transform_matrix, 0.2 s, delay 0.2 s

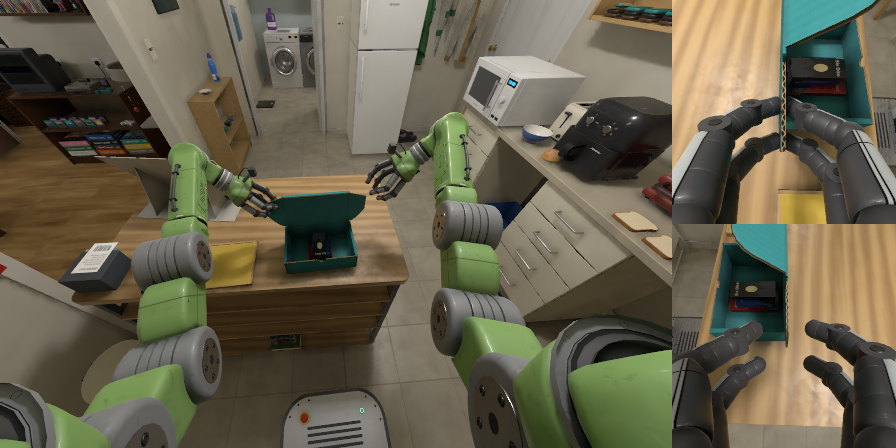R 663 -189 1085, 1 69 -72, 100 3 4, 36, tips 19 -26 147, 18 26 147, -18 26 147, -18 -26 146. L 658 148 1034, 0 -67 -74, -100 -2 1, 0, tips 18 4 146, 18 -8 146, -18 -8 145, -18 4 145. Base. Head -6 48. Camera 114 -8 1548, 66 -7 -75, -10 -99 0
right matrix: -0.048 0.999 0.012 0.663 0.721 0.027 0.693 -0.189 0.691 0.042 -0.721 1.085; gripper: 0.036; thumb: 0.019 -0.026 0.147; index: 0.018 0.026 0.147; middle: -0.018 0.026 0.147; ring: -0.018 -0.026 0.146
left matrix: 0.023 -1.000 0.003 0.658 -0.743 -0.019 -0.669 0.148 0.669 0.013 -0.743 1.034; gripper: 0.000; thumb: 0.018 0.004 0.146; index: 0.018 -0.008 0.146; middle: -0.018 -0.008 0.145; ring: -0.018 0.004 0.145
base: 0.000 0.000 0.000
head: -0.100 0.841

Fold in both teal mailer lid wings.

right matrix: -0.003 1.000 -0.022 0.664 0.742 0.017 0.670 -0.162 0.670 -0.014 -0.742 1.055; thumb: 0.019 -0.025 0.146; middle: -0.018 0.027 0.146
left matrix: 0.023 -1.000 0.002 0.658 -0.743 -0.019 -0.669 0.148 0.669 0.014 -0.743 1.034; thumb: 0.018 -0.029 0.122; index: 0.018 0.036 0.109; middle: -0.018 0.034 0.112; ring: -0.018 -0.034 0.115
head: -0.102 0.841
